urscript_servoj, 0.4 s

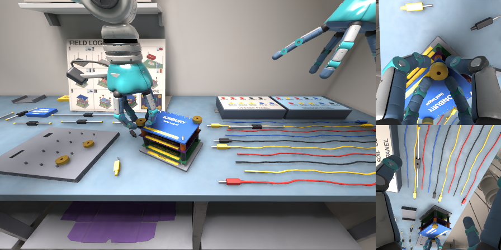R joints 76 70 -66 98 -78 85 78, 472 -300 205, -2 15 -99, -82 56 10, 116, tips 0 -65 123, 96 0 109, 0 65 123, -96 0 109. L joints 94 41 -98 104 -85 66 140, 420 114 104, 0 0 -100, 48 87 1, 30, tips 0 22 123, 22 0 123, 0 -22 123, -22 0 123. Torso joints 502. Base. Head 0 34. Camera 165 0 264, 82 0 -57, 0 -100 0
servoj([1.3178, 1.2203, -1.1604, 1.7084, -1.3594, 1.4887, 1.3663]) # right
rq_move(21) # right
set_thumb([0.000, -0.065, 0.123]) # right
set_index([0.096, 0.000, 0.109]) # right
set_middle([0.000, 0.065, 0.123]) # right
set_ring([-0.096, 0.000, 0.109]) # right
servoj([1.6451, 0.7160, -1.7152, 1.8127, -1.4898, 1.1500, 2.4453]) # left
rq_move(193) # left
set_thumb([0.000, 0.022, 0.123]) # left
set_index([0.022, 0.000, 0.123]) # left
set_middle([0.000, -0.022, 0.123]) # left
set_ring([-0.022, 0.000, 0.123]) # left
set_torso([0.502])
set_base([0.000, 0.000, 0.0000])
set_head([0.0021, 0.6000])

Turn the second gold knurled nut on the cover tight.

set_index([0.096, 0.000, 0.108]) # right
set_middle([0.000, 0.064, 0.123]) # right
set_ring([-0.096, 0.000, 0.108]) # right
servoj([1.6506, 0.7139, -1.7205, 1.8082, -1.4803, 1.1479, 2.9365]) # left
rq_move(241) # left
set_thumb([0.000, 0.018, 0.123]) # left
set_index([0.018, 0.000, 0.123]) # left
set_middle([0.000, -0.014, 0.123]) # left
set_ring([-0.017, 0.000, 0.123]) # left
set_base([0.000, 0.000, -0.0004])
